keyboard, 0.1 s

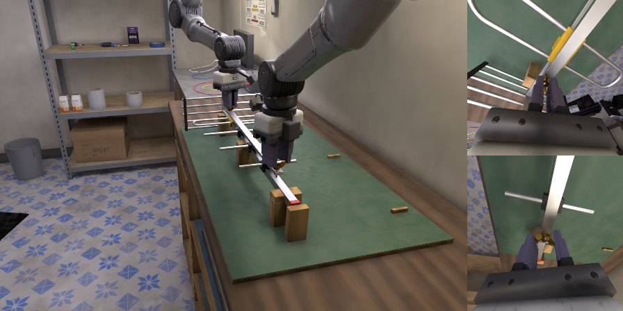R 93 325 701, 0 100 0, 81 0 59, 30. L -13 326 1126, 0 100 -1, -83 0 -56, 9. Base. Camera 463, 0 41 91, 100 0 0

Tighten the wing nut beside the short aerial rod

R> x6 L> x3
